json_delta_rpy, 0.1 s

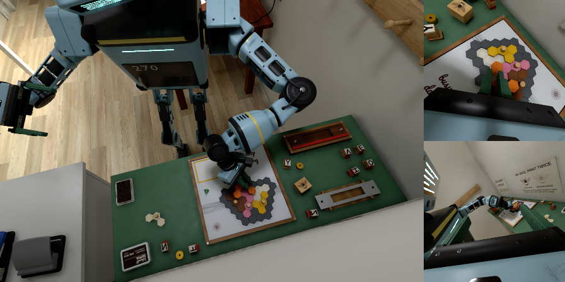R 396 -236 381, 17 98 -7, 91 -18 -38, 110. L 507 324 49, 36 52 -77, 82 -58 0, 12. Base. Camera 727 242 847, -45 -5 -89, -1 100 -6

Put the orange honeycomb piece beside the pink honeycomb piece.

{"left": {"position": {"x": 0.1, "y": -0.5, "z": -1.0}, "grip": 0.07}}
